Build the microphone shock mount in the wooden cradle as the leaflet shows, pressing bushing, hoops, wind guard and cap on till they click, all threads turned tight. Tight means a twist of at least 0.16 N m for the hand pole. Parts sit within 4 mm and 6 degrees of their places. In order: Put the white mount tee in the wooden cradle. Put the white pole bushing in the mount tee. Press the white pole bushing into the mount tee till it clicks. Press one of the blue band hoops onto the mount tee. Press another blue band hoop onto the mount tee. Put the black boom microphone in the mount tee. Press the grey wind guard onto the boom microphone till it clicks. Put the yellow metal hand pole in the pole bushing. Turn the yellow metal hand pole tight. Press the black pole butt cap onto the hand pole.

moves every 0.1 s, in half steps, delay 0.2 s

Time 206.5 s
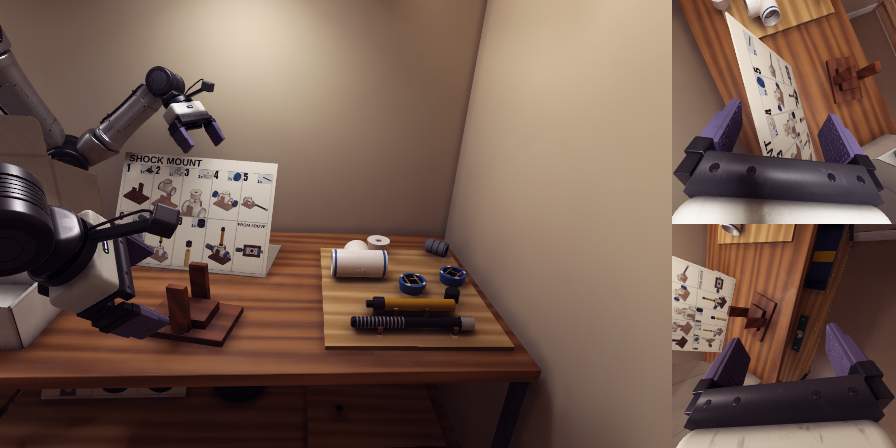C523 R446569354532574559545543421094e363528284 L421557503558576470452501412094e330571505

hold
R500494500 L500494500
R500482500e500482500 L500482500e500482500
R502464500e500464500 L500464500e500464500
R502448500e500452500 L500450500e502452500
R500444500e500450498 L500446500e505452503
R498448500e500452498 L500448500e504454501
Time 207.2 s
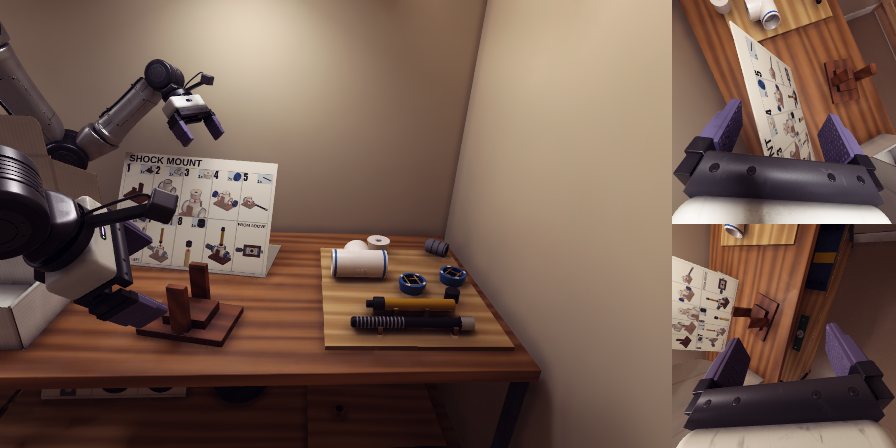C523 R447564354532574559545543421094e363524284 L421552503558576470452501412094e330568505

R500456500e500454500 L500454500e500456500
R500468500e499460502 L500466500e495458497
R500482500e499472502 L500482500e491470498
hold
hold
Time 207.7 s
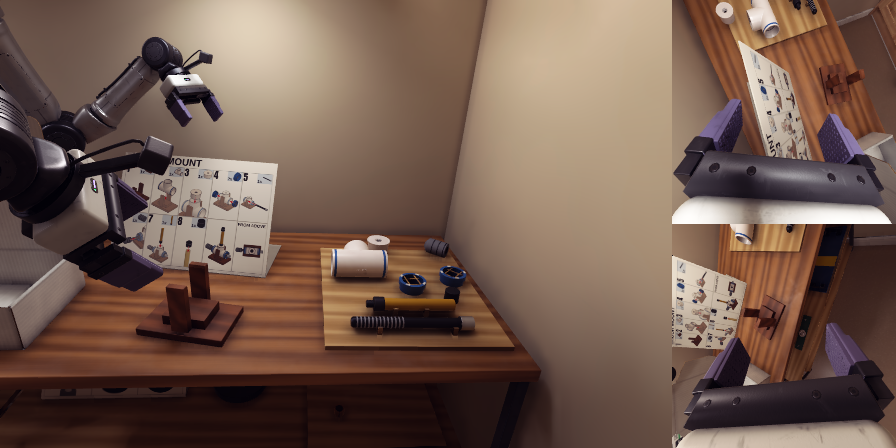C523 R447553354532574559545543421094e363512284 L421541503558576470452501412094e330556505

hold
hold
L520492464
L540484425
L550478392501504498500
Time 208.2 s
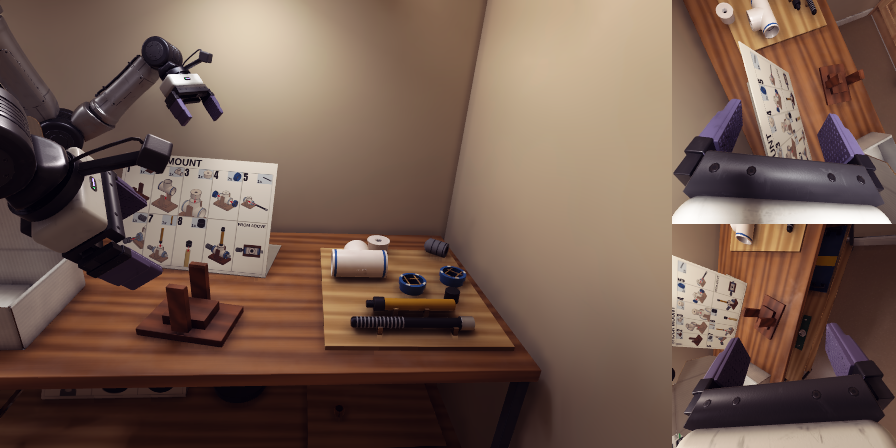C523 R446553354532574559545543421094e363511284 L421541503558576470452501412094e329555505

L548476382503510497500
L540474373508528492500
L535470370515546484500e554484477
L526472375520558479500
L521472382524562478500
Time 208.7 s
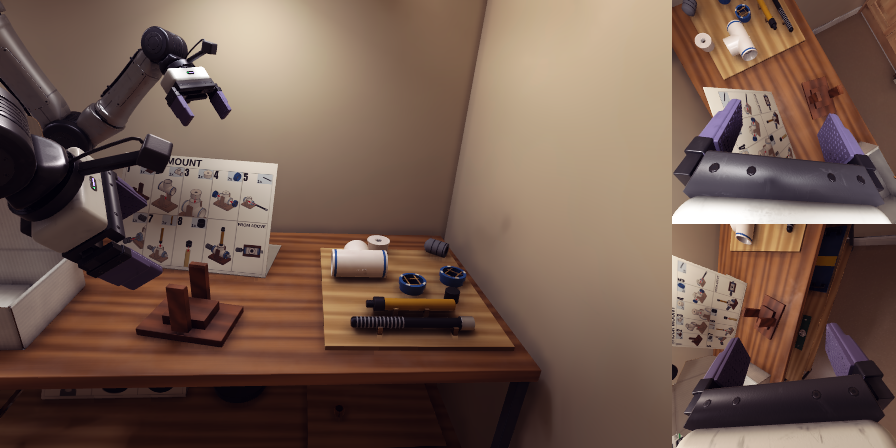C523 R446553354532574558545543421094e363511284 L433535474556575465441507419094e343554494

L518474387524564478500
L516474392523564476500
L511478399523562476500
L508478404523562476500
L507478408525562476500
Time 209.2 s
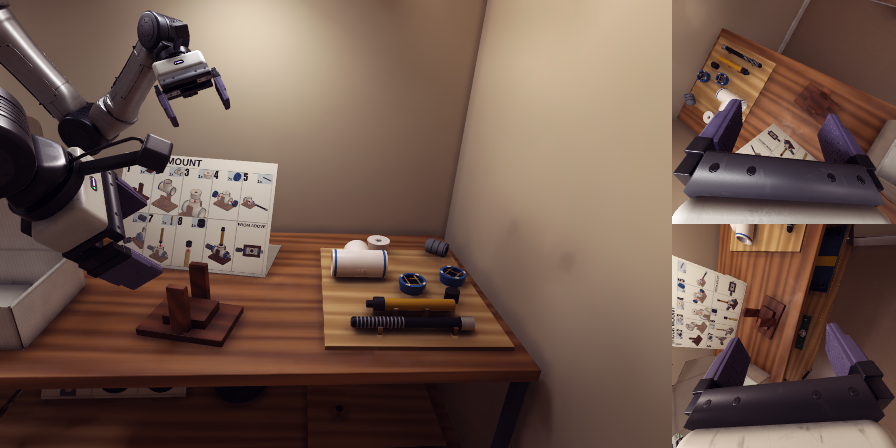C523 R446553354532574559545543421094e363511284 L438528444548573452413534464094e357548490

L506478410525562476500
L504480413525562476500e556458487
L505480415525560474500e556454483
L503482417525560474500
L501482418525560476500
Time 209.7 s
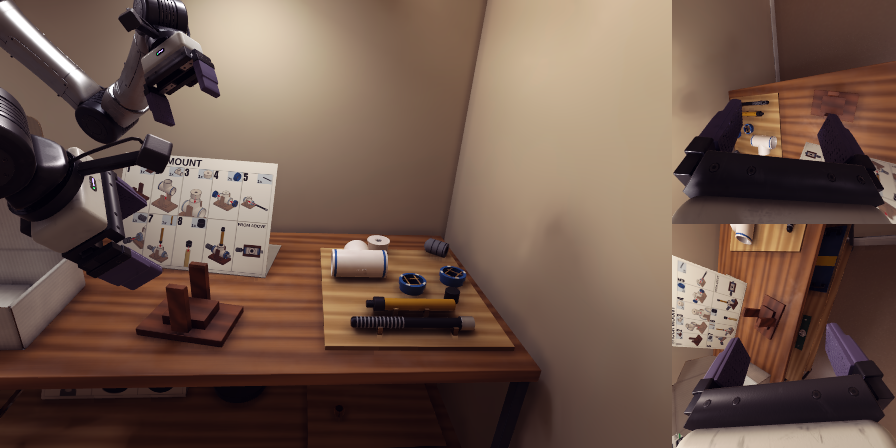C523 R446553354532574559545543421094e363511284 L440523421536576446419554522094e371539487

L502482419527560477500
L502480421527560477500
L502480419527560477500
L502482421527558477500
L500482422529558477500
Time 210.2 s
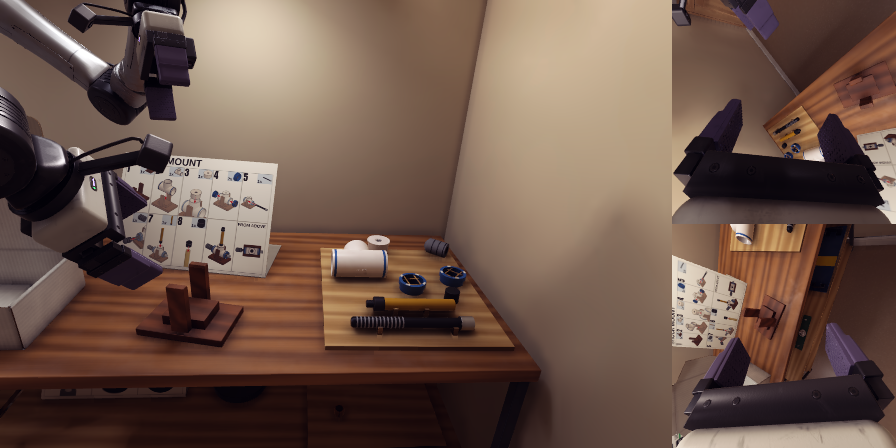C523 R446553354532574559545543421094e363511284 L440519400524582449457556570094e384526479

L501482424530558479500
L501482424530560481500
L501484426531558482500
L503488442527552483500
L504494466523546486500
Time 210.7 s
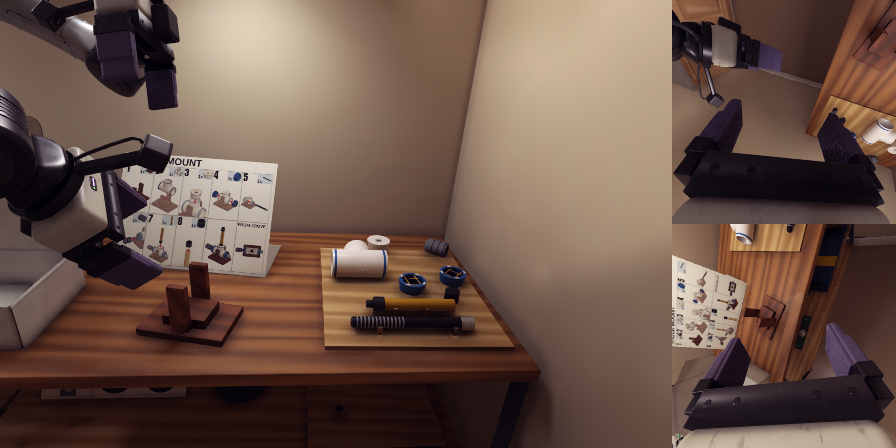C523 R446553354532574559545543421094e363511284 L441514380516591461510537592094e395509464

L509506504526546488500
L513516536532550486500
L515522564536554487500
L513526579537558489500
L513526589537558491500
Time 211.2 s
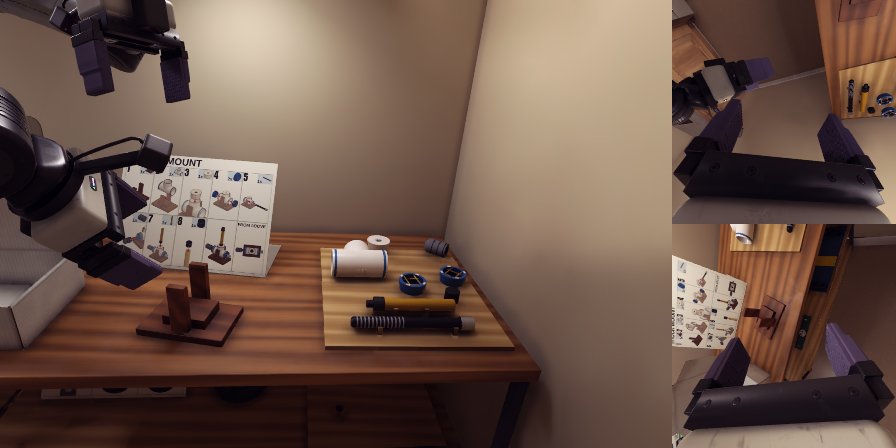C523 R446553354532574559545543421094e363511284 L443515379515597479553510584094e399497456

R497496505500498500500 L513528598540556495500
R476484530501490498500 L514528604542554496500
R455468560503480495500 L515530605545554498500e508476562
R432462588506466492500 L516530611547554499500e507472564
R423460600508456490500 L517528615548552503500e507460564
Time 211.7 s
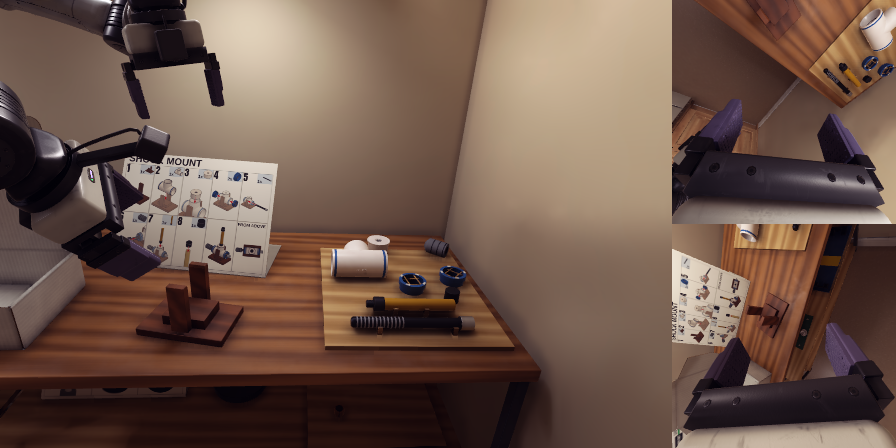C523 R444550358530574560549543424094e363510284 L446523403516598506587483547094e401493470

R415462608509446486500 L516530621549548507500e503460565
R413462609512440483500 L518532629549546509500e499464566
R412462607514436482500 L519534633549542509500
R414462605514434480500 L518534636550538511500
R416464604515434478500 L517534634546532514500
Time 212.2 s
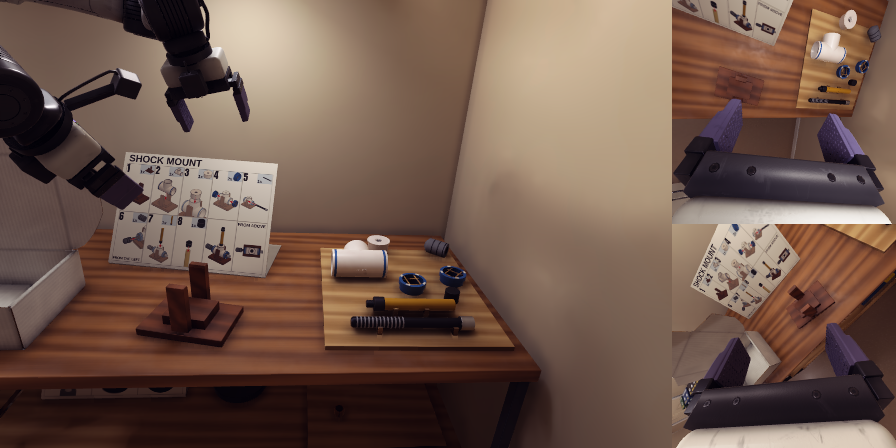C523 R423541384509566575580539455094e365513287 L450531434522590538597478495094e402485487

R417466602515434478500 L517532634542526515500
R415466602517436477500 L518532627536520512500
R415464600517438475500 L515528616529514510500
R415464600519440475500 L512524594518508506500
R415466600517442477500 L510518568e487496534
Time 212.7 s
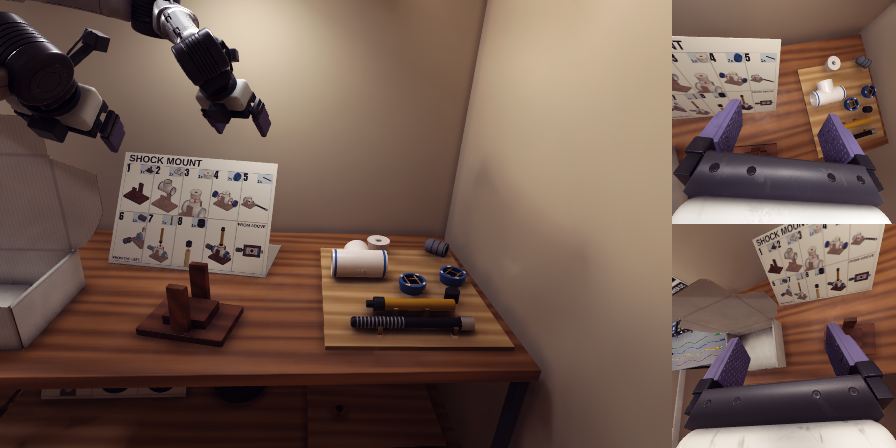C523 R401532410477557579596524512094e374520300 L455539468525573563594497467094e399483502

R419466599516448480500 L506510535
R424468594512458483500
R438474576508472490500
R452482557505484495500 L500500498
R474490531
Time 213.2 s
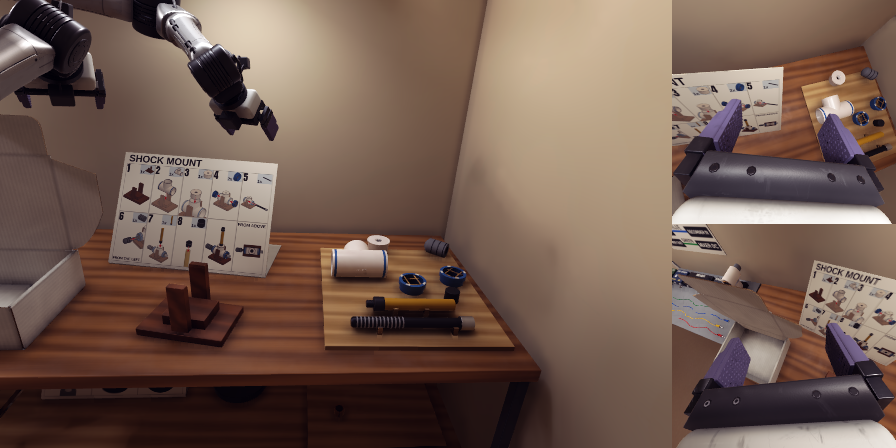C523 R380523434453554570584502555094e387526324 L456542480525570566593500464094e396482509

R490496511
hold
hold
hold
B504500495
B512500486
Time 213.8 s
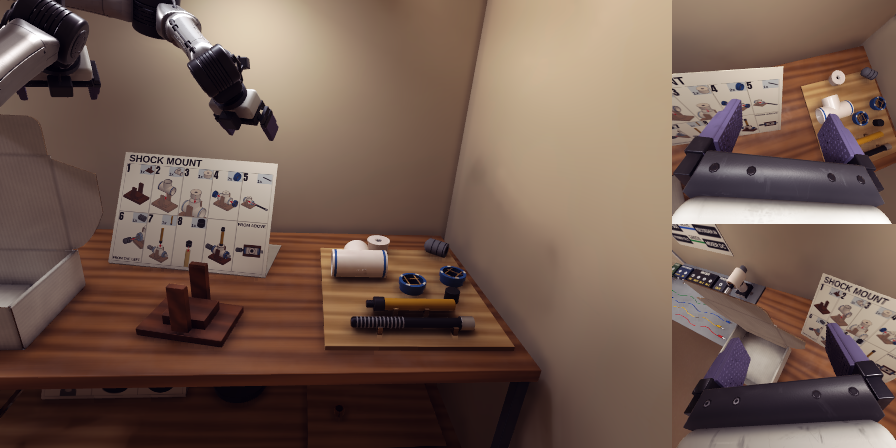C523 R376521440450553569581500558094e389527333 L456542480525571566593500464094e396482509

B522500475
B532501465
B541502456
B549503447
B556505439
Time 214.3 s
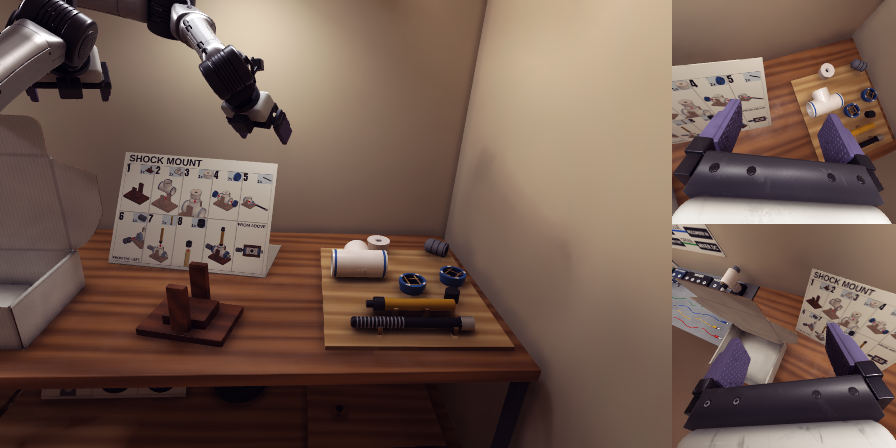C523 R385521436455553572585500553094e392527328 L467542471529571565591500459094e410482504

B562508433
B566512429
B569516425
B570520423
B570524422
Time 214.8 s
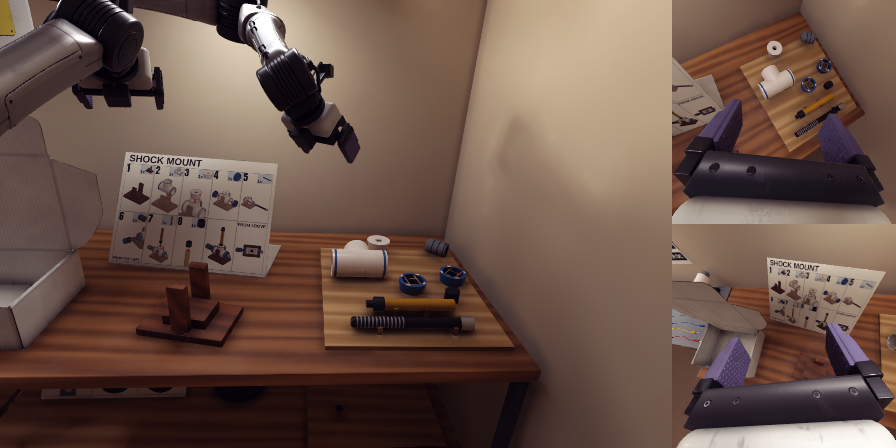C523 R417521422471553580594500534094e401527315 L505542438542571557580500440094e456482482

B567528424
B563530426
B557531430
B551531435
B543530442
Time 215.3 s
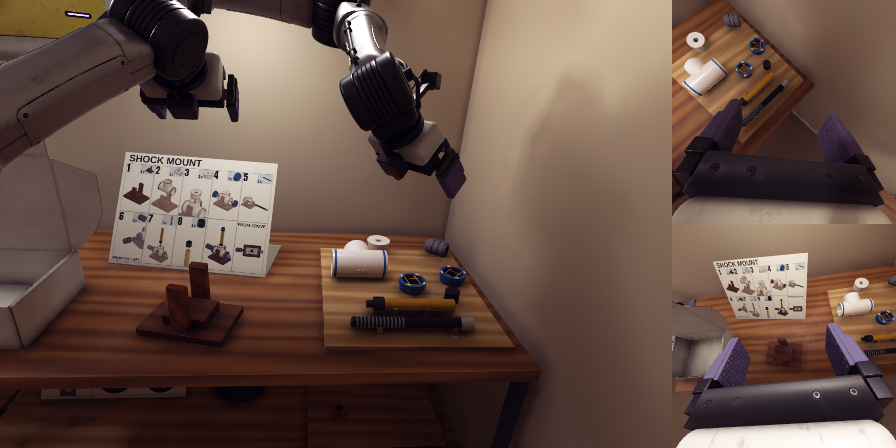C523 R453521404494553585600500507094e408527306 L542542396556570544561500421094e506482452

B536527450
B528523459
B521518469
B514513479
B507507489
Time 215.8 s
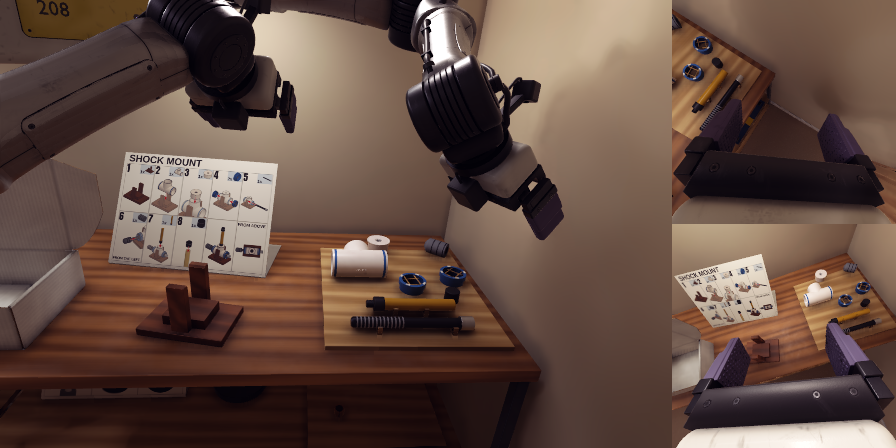C523 R475521392511553584599500487094e411527304 L560542366564571532544500410094e536482428

hold
hold
hold
hold
L538504514497502493500
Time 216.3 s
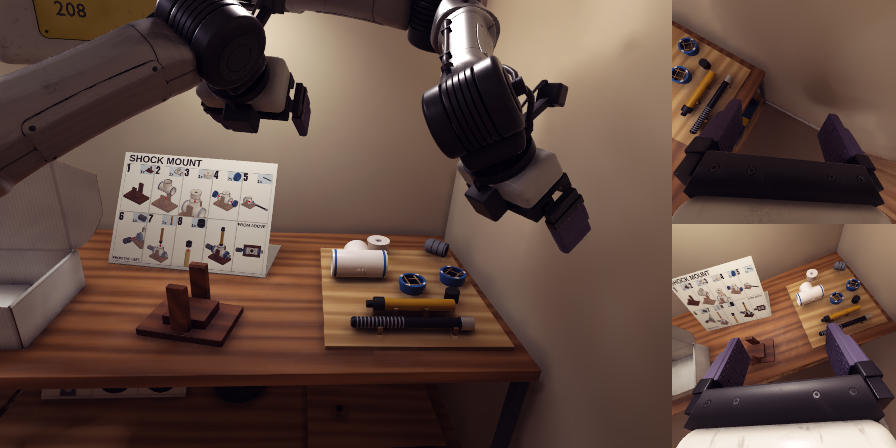C523 R478521389514553584599500484094e412527304 L563542360565571529541500409094e541482423

L580510530493506484500
L604520557490510475500
L599528575489514472500
L580538596488520469500
L560544609489524468500e519510610
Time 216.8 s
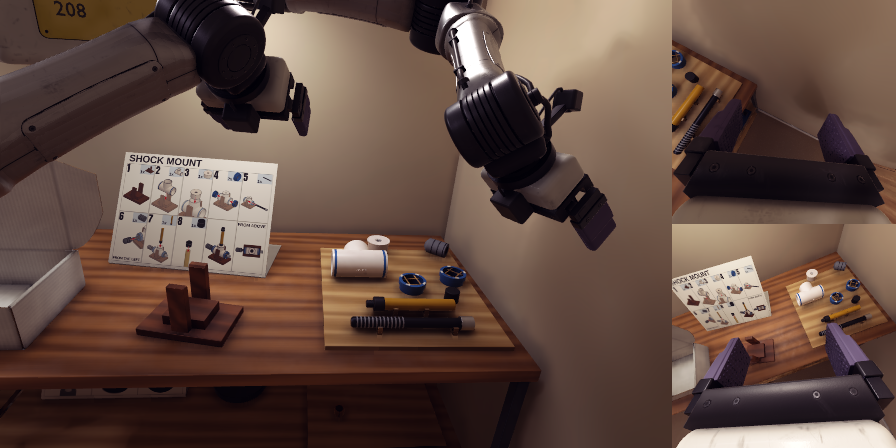C523 R478521389514553584599500484094e412527304 L576544366572565524537492407094e544483430

L533548619492530467500e513512613
L516548620494534468500e505510614
L497548620499540471500e495520626
L482548618501544475500e484526633
L467548616505550480500e471532639
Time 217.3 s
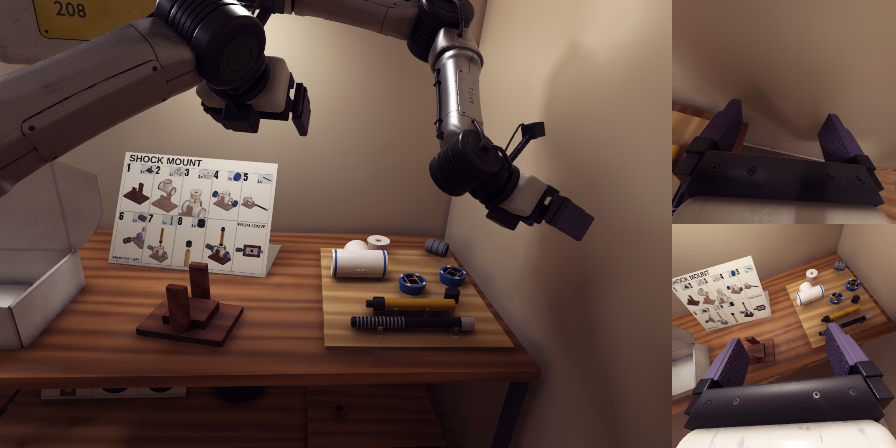C523 R478521389514553584599500483094e412527304 L589555393590543501511478403094e548485458

L459548613510554483500e460524642
L449546610515556488500e453512633
L443546608520558494500e451496622
L435550606524560499500e450484608
L432552606528560503500e450478596
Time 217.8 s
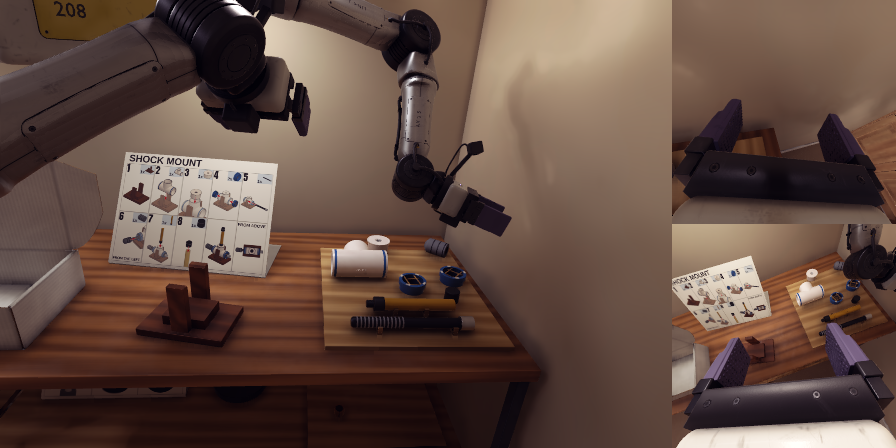C523 R478521389514553584599500484094e412527304 L580567422588529463466485407094e540491492

L426552605533560508500e455470581
L425554604538558511500e458470568
L420556603540556515500e460474558
L417558604542552516500e468474544
L415558605541548518500
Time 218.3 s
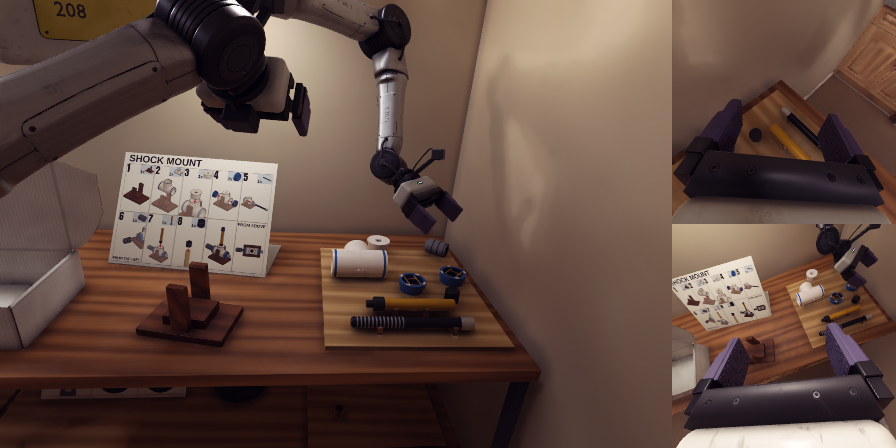C523 R478521389514553584599500484094e412527304 L562580449558547434424503435094e528485516

L415556600541544518500
L413558599541542518500
L412560598539538517500
L416564591533532515500
L420566580528526512500e499528494
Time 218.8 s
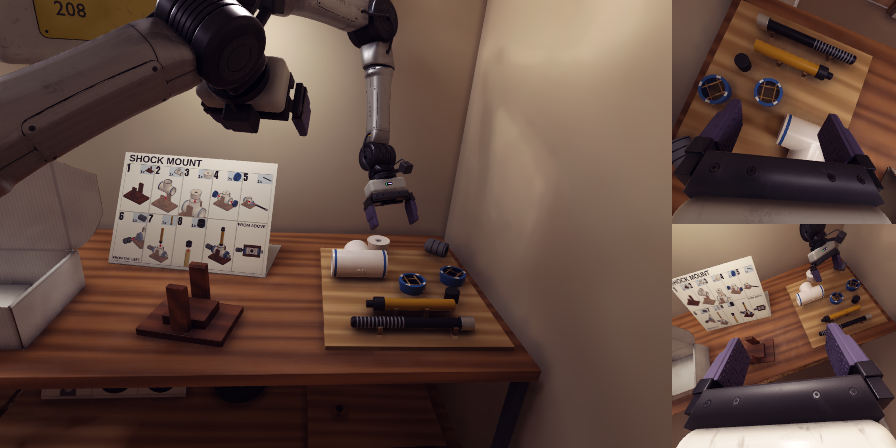C523 R478521389514553584599500484094e412527304 L540595476521577439404506474094e522480524

L439562557518516509500e503538488
L456554537511508505500
L483532513
hold
hold
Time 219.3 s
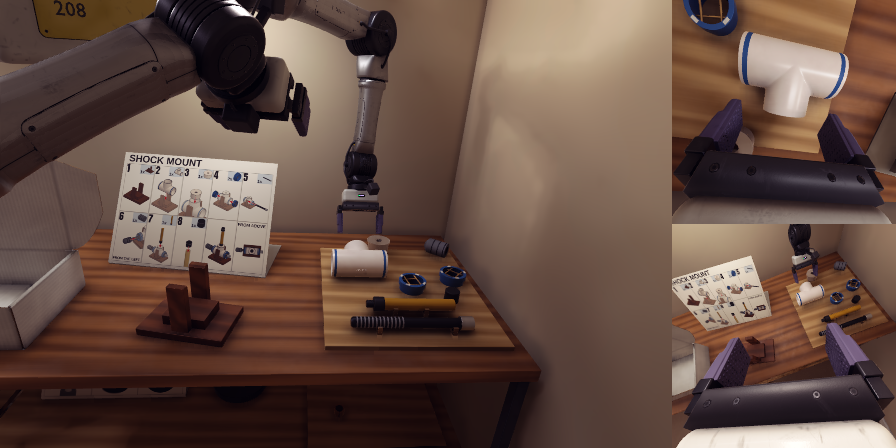C523 R478521389514553584599500484094e412527304 L522610493503589454400500494094e522488522

L501500498
hold
hold
L501520494
L501540487
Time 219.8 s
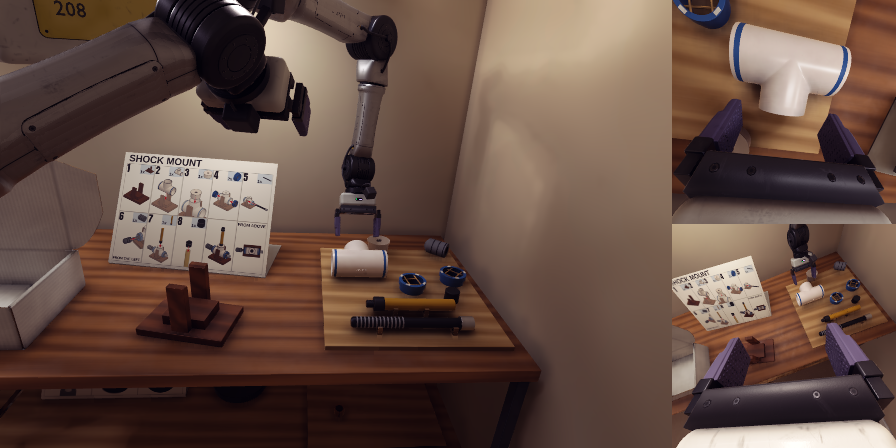C523 R478521389514553584599500484094e412527304 L521612494503589455400500494094e522489521

L501554479
L500556481
L501550484500500500500
L501538487
L502520492
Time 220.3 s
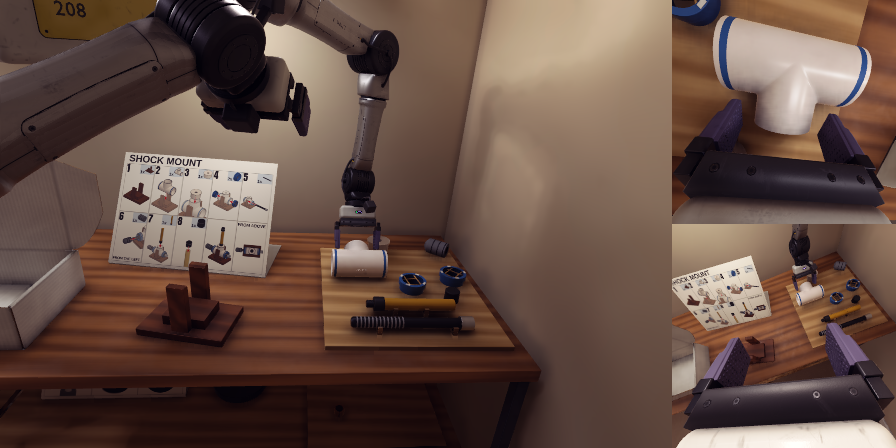C523 R478521389514553584599500484094e412527304 L522621491502589455400500494094e524499516

L501508498
hold
L500500500500500500460
L500500500500500500460
L500500500500500500460
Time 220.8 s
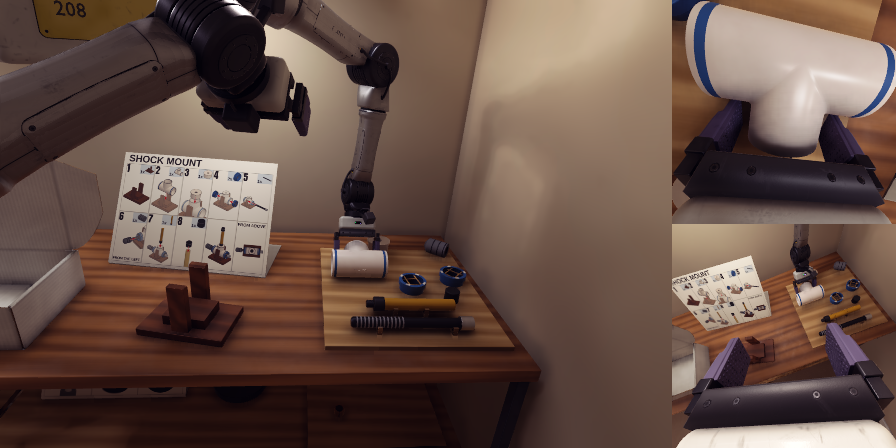C523 R478521389514553584599500484094e412527304 L522627489502589454400500494094e524504512

hold
hold
L500500500500500500460
L500500500500500500460
L500500500500500500490
L500500500500500500490
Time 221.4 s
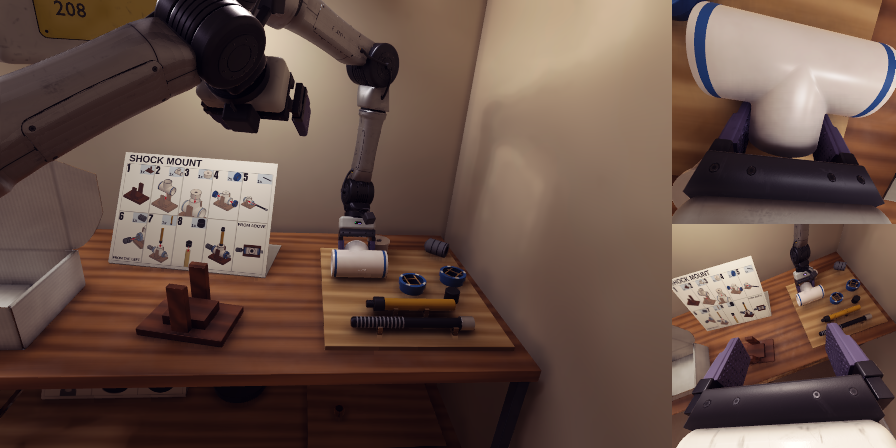C523 R478521389514553584599500484094e412527304 L522627489502589454400500494070e524504512

L500500500500500500490
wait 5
L498476499
L493450493499498502500
L472426473493486512500
L446416450485472524500
L428422434481460535500
L426432433479454541500
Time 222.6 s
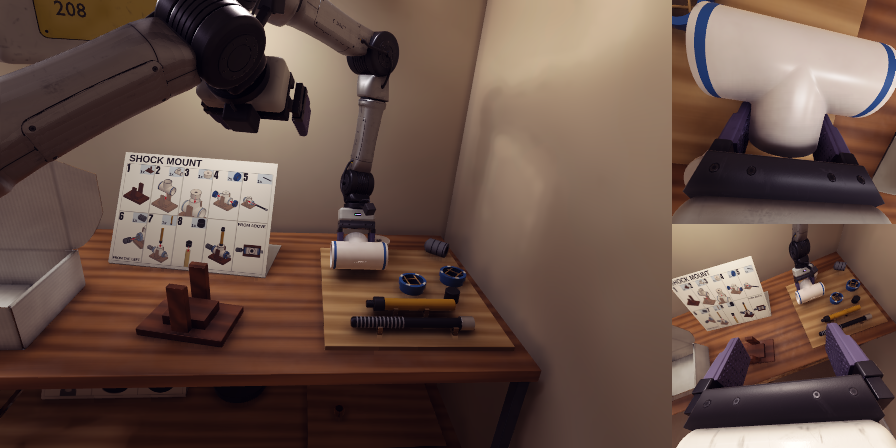C523 R478521389514553584599500484094e412527304 L519618487501589454400497491070e523496517

L427444436480454544500
L431450441482454545500
L433456445482454548500
L436460447486456550500
L441462447489456549500
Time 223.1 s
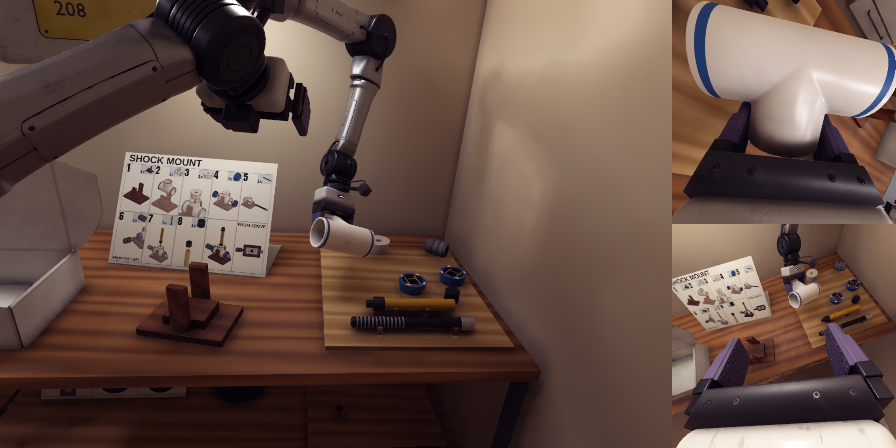C523 R478521389514553584599500484094e412527304 L502602471493579439418461458070e522488522

L443462448489456549500
L443464451490458550500e506516487
L441466454490458550500
L444466454492460551500
L443468456494460552500
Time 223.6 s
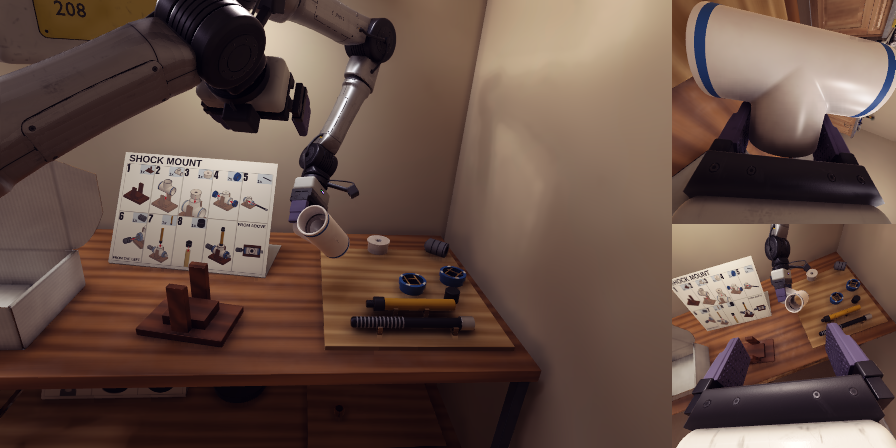C523 R478521389514553584599500484094e412527304 L486592458487567427465428440070e522491521

L446468455495462553500
L443470456497462555500
L442470457497462555500
L440472456497462555500
L438472455499464556500e498550473
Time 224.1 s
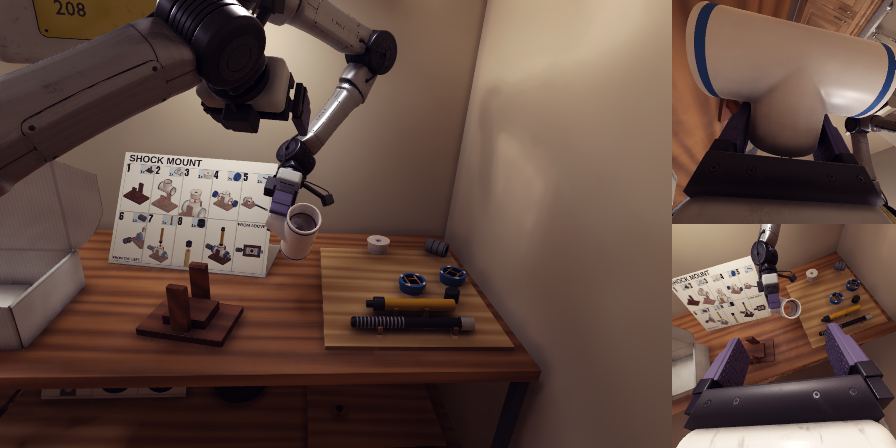C523 R478521389514553584599500484094e412527304 L472584446485557419523423441070e522498517

L437474454500466557500
L433474452502466555500
L429476452502466555500
L423480450502468558500
L419486448502468558500e463586456
